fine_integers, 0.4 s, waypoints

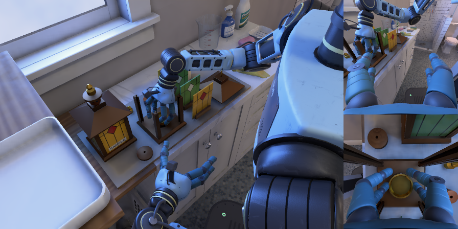R 457 -111 61, 18 38 -91, 90 -43 0, 26, tips 19 -23 129, 19 19 128, -19 33 131, -19 -33 131. L 274 55 151, -1 -97 -24, -100 1 0, 112, tips 19 66 131, 19 -66 131, -19 -66 131, -19 66 131. Base. Camera 152 367 700, 30 -59 -74, -92 -40 -6
45704,-11067,6088,-24201,-15271,-5265,2582,1857,-2345,12912,1857,1857,12804,-1857,3307,13087,-1857,-3308,13089,27425,5465,15106,13781,-13889,10800,11170,1857,6610,13104,1857,-6612,13102,-1857,-6612,13102,-1857,6614,13101,0,0,0

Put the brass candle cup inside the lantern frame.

45755,-11118,5737,-24216,-15274,-5279,2587,1857,-2345,12957,1857,1866,12798,-1857,1778,12811,-1857,-1732,12800,27414,5465,15112,13785,-13894,10796,11170,1857,6612,13103,1857,-6616,13100,-1857,-6616,13100,-1857,6615,13100,-7,5,0
